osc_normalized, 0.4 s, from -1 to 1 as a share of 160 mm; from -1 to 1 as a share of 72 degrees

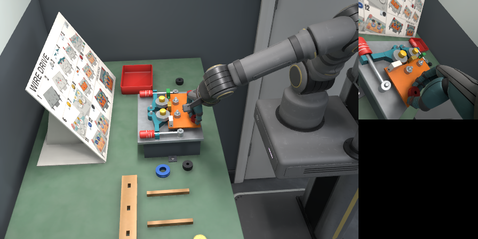R 400 71 925, 0 0 -100, 25 -97 0, 18, tips 12 23 104, 19 54 105, 5 54 105. Base. Camera 507 832 1583, -6 -75 -66, -100 8 0

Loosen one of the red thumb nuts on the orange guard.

[-0.006, 0.005, -0.007, 0.002, 0.007, 0.624, 0.92, 0.001, 0.006, 0.000, 0.000, 0.000, 0.000, 0.000, 0.000, 0.000, 0.000, 0.000, 0.000]
